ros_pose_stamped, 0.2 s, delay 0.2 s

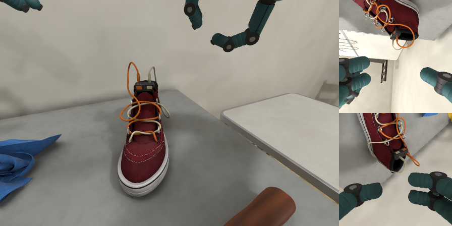R 453 -129 1049, 48 51 -71, 5 79 61, 29, tips 0 -24 130, 12 22 130, -12 22 131. L 486 116 1091, 23 -71 -67, 95 32 -1, 60, tips 0 39 138, 12 -38 138, -12 -38 139. Base. Head -12 30. Camera 196 -19 1060, 85 -18 -50, -21 -98 0
right_pose: {position: {x: 0.4534, y: -0.1292, z: 1.0491}, orientation: {x: 0.104, y: 0.919, z: 0.304, w: 0.228}}
right_gripper: {position: 0.0286}
right_thumb: {thumb_x: 0.0000, thumb_y: -0.0236, thumb_z: 0.1297}
right_index: {index_x: 0.0115, index_y: 0.0221, index_z: 0.1304}
right_middle: {middle_x: -0.0115, middle_y: 0.0221, middle_z: 0.1306}
left_pose: {position: {x: 0.4865, y: 0.1158, z: 1.0912}, orientation: {x: 0.530, y: 0.744, z: -0.240, w: 0.328}}
left_gripper: {position: 0.0599}
left_thumb: {thumb_x: 0.0000, thumb_y: 0.0388, thumb_z: 0.1376}
left_index: {index_x: 0.0115, index_y: -0.0382, index_z: 0.1384}
left_middle: {middle_x: -0.0115, middle_y: -0.0382, middle_z: 0.1385}
base: {forward: 0.0000, left: 0.0000, turn_left: 0.000}
head: {pan: -0.209, tilt: 0.526}

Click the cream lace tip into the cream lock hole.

right_pose: {position: {x: 0.4415, y: -0.1525, z: 1.0670}, orientation: {x: 0.104, y: 0.920, z: 0.304, w: 0.226}}
right_gripper: {position: 0.0290}
right_thumb: {thumb_x: 0.0000, thumb_y: -0.0244, thumb_z: 0.1297}
right_index: {index_x: 0.0115, index_y: 0.0218, index_z: 0.1301}
right_middle: {middle_x: -0.0115, middle_y: 0.0222, middle_z: 0.1305}
left_pose: {position: {x: 0.4868, y: 0.1158, z: 1.0907}, orientation: {x: 0.530, y: 0.744, z: -0.240, w: 0.328}}
left_gripper: {position: 0.0600}
left_thumb: {thumb_x: 0.0000, thumb_y: 0.0390, thumb_z: 0.1376}
left_index: {index_x: 0.0115, index_y: -0.0382, index_z: 0.1388}
left_middle: {middle_x: -0.0115, middle_y: -0.0380, middle_z: 0.1391}
